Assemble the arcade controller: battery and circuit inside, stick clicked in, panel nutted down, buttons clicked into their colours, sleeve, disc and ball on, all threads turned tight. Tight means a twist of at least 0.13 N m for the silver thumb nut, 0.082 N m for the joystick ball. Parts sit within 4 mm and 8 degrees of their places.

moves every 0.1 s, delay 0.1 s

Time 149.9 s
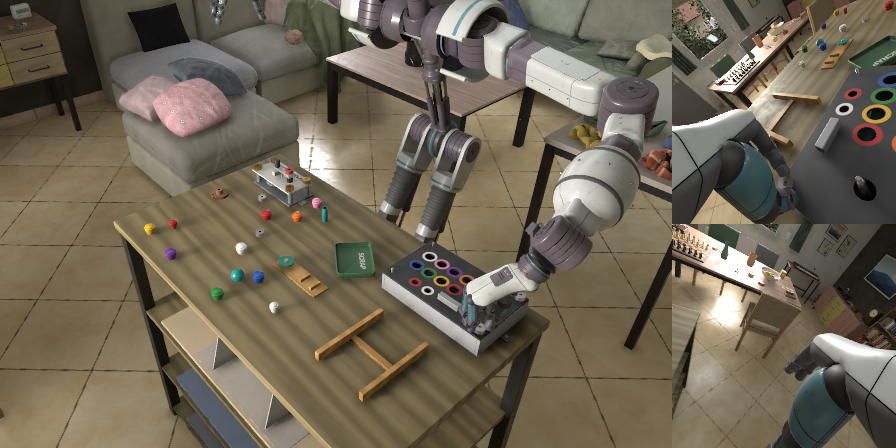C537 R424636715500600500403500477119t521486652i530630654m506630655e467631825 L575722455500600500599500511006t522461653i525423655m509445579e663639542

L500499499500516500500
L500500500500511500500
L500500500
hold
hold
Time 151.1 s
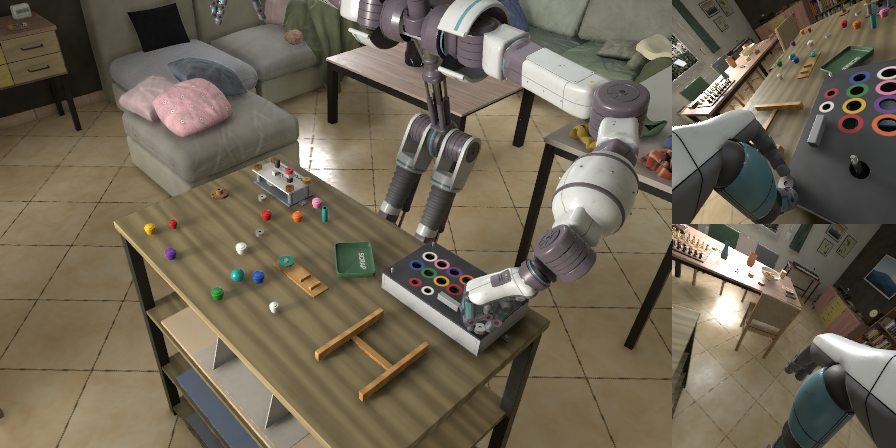C537 R424636715500600500403500477119t521486652i530630654m506630655e467631825 L575722455500600500600500493007t523461653i525423655m509444578e659639539

hold
Lt503475491i503525490
L500500499t501491498i501509498
Lt500501500i501500500
Li500499500
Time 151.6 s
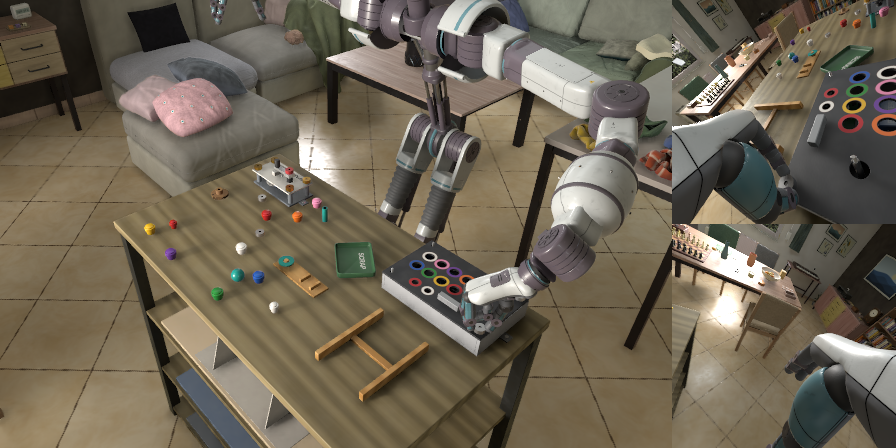C537 R424636715500600500403500477119t521486652i530630654m506630655e467631825 L575722454501600500600499493008t524462653i525422655m509444578e659639539

Lt499501500
Li499500500
Lt499502500i500498500
Lt499506499i499494499m500501504
Lt499506500i499494499m500502508
Lt499503500i498496500m500502509
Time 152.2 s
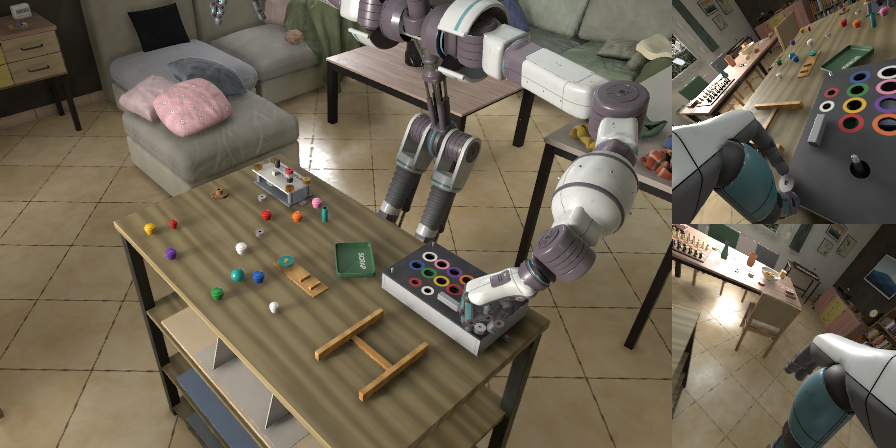C537 R424636715500600500403500477119t521486652i530630654m506630655e467631825 L575722454501600500600499493017t522468653i524416654m509445582e659639539

Li499499500m500501509
Li499501500m500500506
Lm500500503
Lm499499502
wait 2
L500499501500501501500t499497500i500502500m500500501
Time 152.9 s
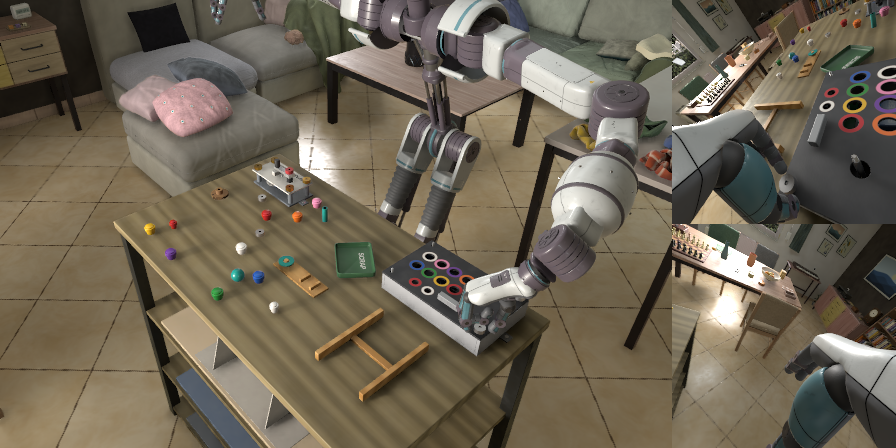C537 R424636715500600500403500477119t521486652i530630654m506630655e467631825 L575722454501600500600499493018t522469653i523415654m508446592e659639539

L500499502501501501500t499496500i500504500
L500499502
Lt500496500i500504500
L500500500500501500500i500504500
Lt500497500i500504500
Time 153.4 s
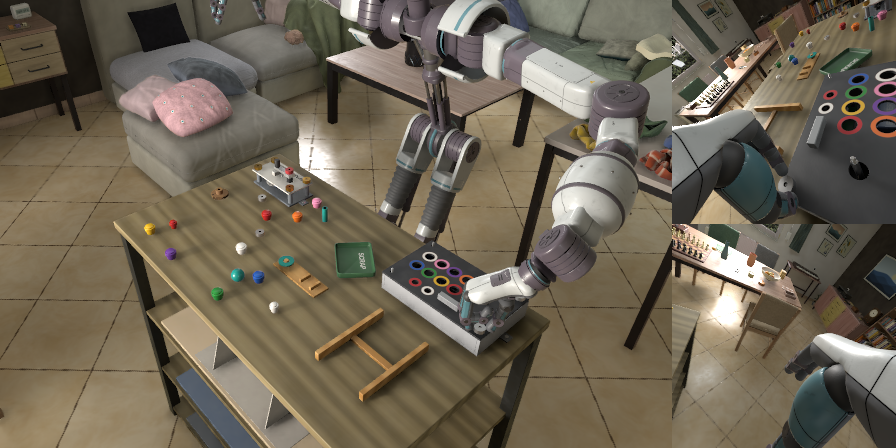C537 R424636715500600500403500477119t521486652i530630654m506630655e467631825 L575722455500600501600500492010t521464653i523420655m508446593e659639539

L500500500500502500500t500502500i501504500
L500500500500503500500t501494498i501506498
L500500500500506500500t502480494i503519494m500500497
L501500500500509500500t503467488i505530487m500501496
L500500500500513500500t504466487i506533486
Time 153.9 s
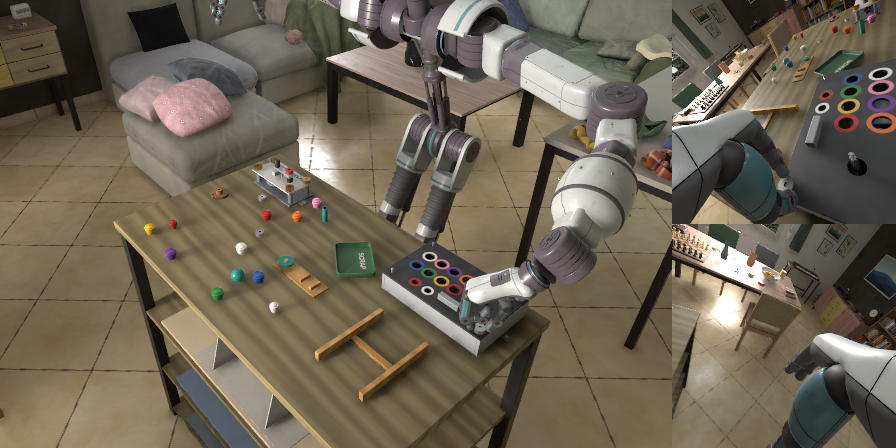C537 R424636715500600500403500477119t521486652i530630654m506630655e467631825 L575722455500600501599500484006t522461652i524424654m508446590e656640538

L500501500500515500500t504466486i507533485m500500496
L500502500500516500500t504470488i506532486m500500496
L501505500500517499500t504475490i505525488m500500496
L501505500500517499500t504475489i505526488m500500496
L501505499500517499500
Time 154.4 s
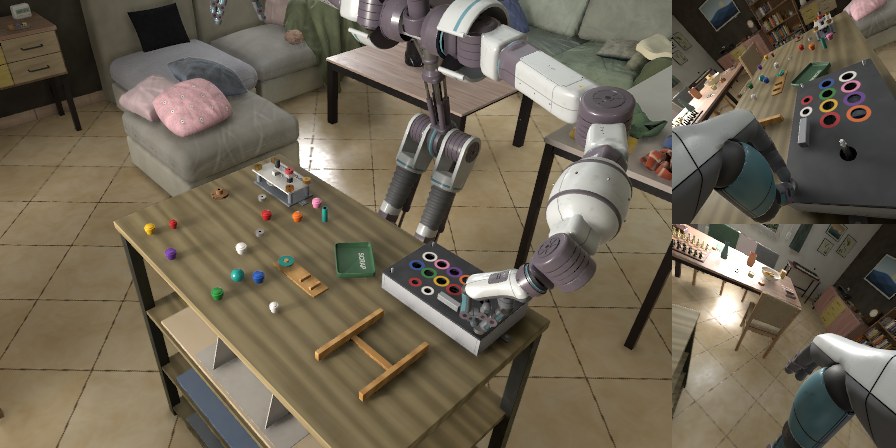C537 R424636715500600500403500477119t521486652i530630654m506630655e467631825 L574721455499600500591501458000t521452650i525430653m508446584e648641534

L501505499500516500500t504475488i505527487m500500496
L501505499500516499500
L501506499500517499500m500499497
L501506499500517499500e476501492
L502506499500517499500
